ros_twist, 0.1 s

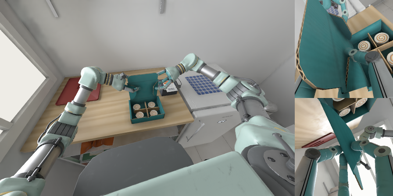R 524 -183 1015, -5 89 -45, -55 35 75, 16, tips 0 -12 144, 24 12 145, -9 4 143. L 529 -83 1014, -7 -88 -46, -100 8 -1, 0, tips 0 9 145, 5 -5 144, -6 -5 143. Base. Head -15 48. Camera 103 -22 1399, 64 -17 -75, -26 -97 0

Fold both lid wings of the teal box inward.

right_twist: {linear: {x: 0.000, y: 0.000, z: 0.000}, angular: {x: 0.00, y: 0.00, z: 0.00}}
right_gripper: {position: 0.013}
right_thumb: {thumb_x: 0.000, thumb_y: 0.012, thumb_z: -0.006}
right_index: {index_x: 0.000, index_y: 0.000, index_z: 0.000}
right_middle: {middle_x: 0.015, middle_y: -0.002, middle_z: -0.002}
left_twist: {linear: {x: 0.000, y: 0.000, z: 0.000}, angular: {x: 0.00, y: 0.00, z: 0.00}}
left_gripper: {position: 0.000}
left_thumb: {thumb_x: 0.000, thumb_y: 0.000, thumb_z: 0.000}
left_index: {index_x: 0.000, index_y: 0.000, index_z: 0.000}
left_middle: {middle_x: 0.000, middle_y: 0.000, middle_z: 0.000}
cmd_vel: {linear: {x: 0.000, y: 0.000}, angular: {z: 0.00}}
head: {pan: 0.00, tilt: 0.00}
